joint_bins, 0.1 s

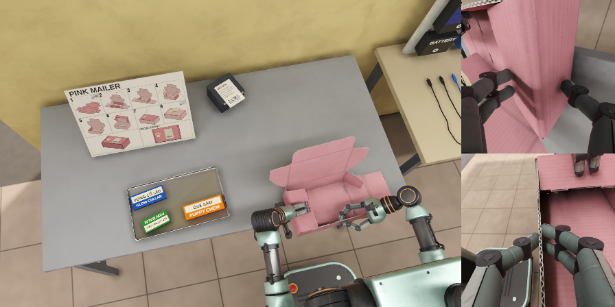R joints -14 -5 105 51 -95 -1, 325 -21 864, -6 83 -56, 100 6 -2, 0, tips 0 -5 143, 12 10 146, -12 9 146. L joints -11 10 111 47 -83 -86, 404 139 863, 21 -60 -77, 8 79 -60, 58, tips 0 37 145, 12 -39 146, -12 -38 146. Torso joints 788. Base. Camera 145 444 2185, 37 -9 -93, -21 -98 1

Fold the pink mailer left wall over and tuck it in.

128 128 128 128 128 128 1 128 128 128 128 128 128 128 128 128 130 130 129 131 123 133 110 128 129 128 128 125 128 128 127 128 128 128 128 128
